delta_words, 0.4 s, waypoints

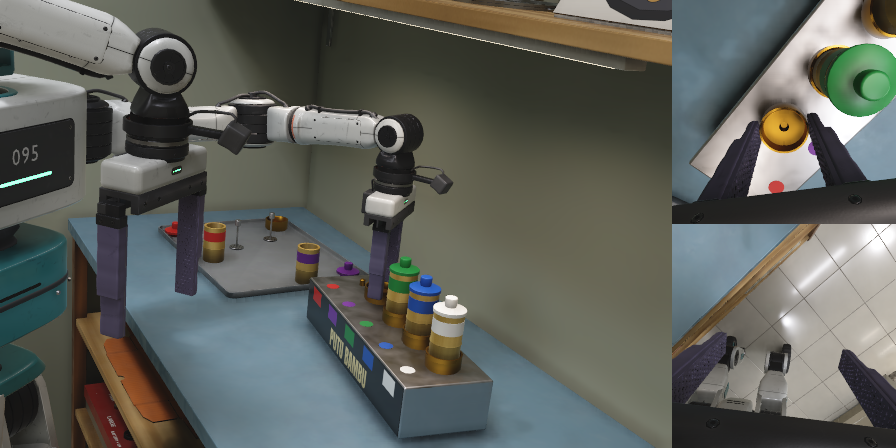R -164 376 879, 0 100 0, -38 0 -92, 128. L 126 521 1371, 0 100 0, -36 0 -93, 53. Base. Camera 637, 3 29 96, 100 -9 0

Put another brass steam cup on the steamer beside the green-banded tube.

R right 0 L down 5 open 12 B500500500
